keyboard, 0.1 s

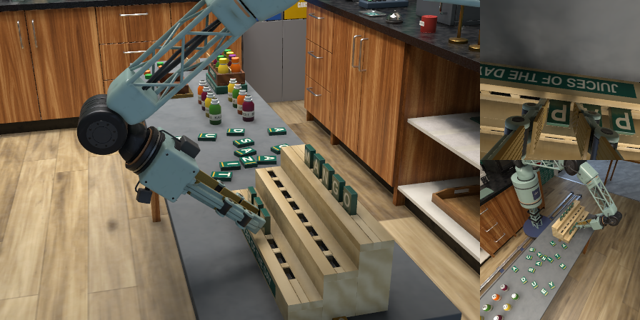R 6 560 1045, 74 64 18, -23 -1 97, 40. Camera 642, -1 39 92, 100 2 0

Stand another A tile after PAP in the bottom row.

> a8 r8 w5 i1 j1
